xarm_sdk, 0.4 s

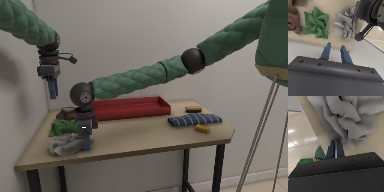R 618 414 14, 1 0 -100, 88 -47 1, 7. L 759 472 201, 0 0 -100, -88 47 0, 32. Base. Camera -55 697 417, 73 -62 -28, -65 -76 0
right.set_servo_cartesian([617.8, 414.4, 14.1, 179.2, -0.1, 62.2])
right.set_gripper_position(51)
left.set_servo_cartesian([758.6, 471.9, 201.4, 179.9, 0.1, -118.0])
left.set_gripper_position(245)
base.move(0.0, 0.0, 0.0)

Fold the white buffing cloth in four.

right.set_servo_cartesian([619.5, 413.0, 16.6, 179.2, 0.0, 62.1])
right.set_gripper_position(55)
left.set_servo_cartesian([758.9, 472.0, 201.2, 179.9, 0.1, -118.0])
